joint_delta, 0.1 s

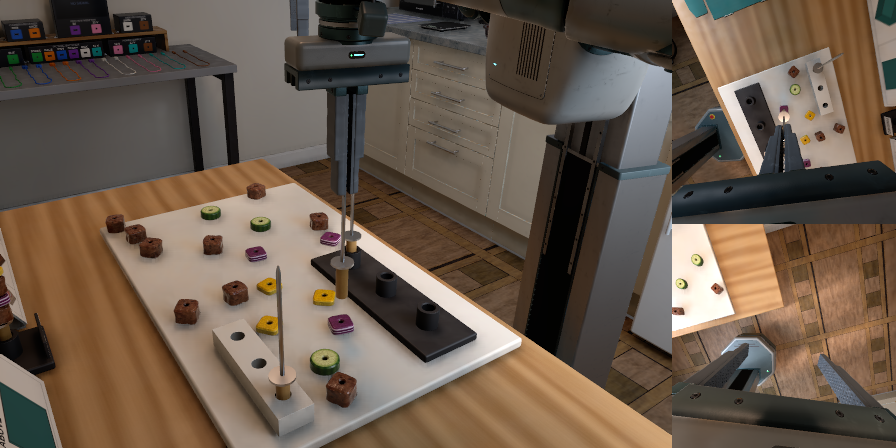R joints -18 128 24 123 -58 72 -130, 450 -369 294, 0 0 -100, -14 -99 0, 128. L joints 101 56 -90 107 -82 97 -34, 573 335 228, 1 1 -100, 100 8 1, 4. Torso joints 723. Base. Camera 775 935 496, -27 -85 -46, -95 30 1

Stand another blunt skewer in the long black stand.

R500500500500499499500500 L509515508616531497604496 B500500500
